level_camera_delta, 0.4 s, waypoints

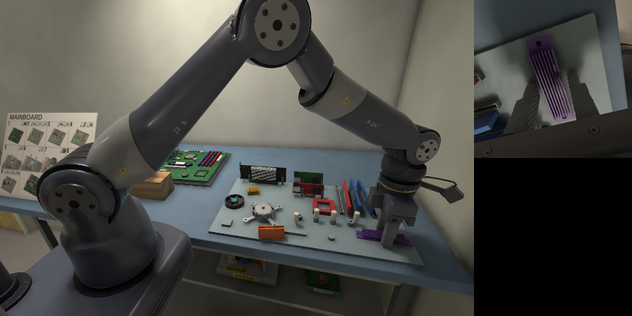R 310 400 398, -1 100 0, -31 0 -95, 36. Base. Camera 424, -3 42 91, 100 7 0

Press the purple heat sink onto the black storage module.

R499502500 B500500500
